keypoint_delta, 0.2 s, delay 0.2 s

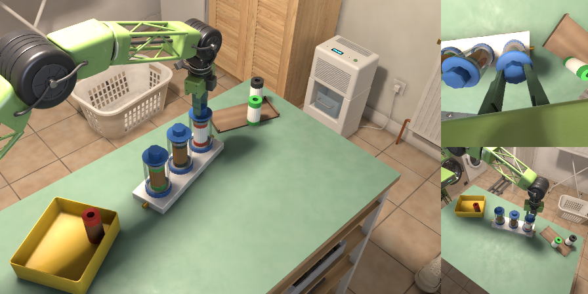R -36 877 1068, 0 100 0, 40 0 92, 36. Base. Camera 1054, 2 69 72, 100 -3 0

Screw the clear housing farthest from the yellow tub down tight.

R501500500481500528517500469 B500500500
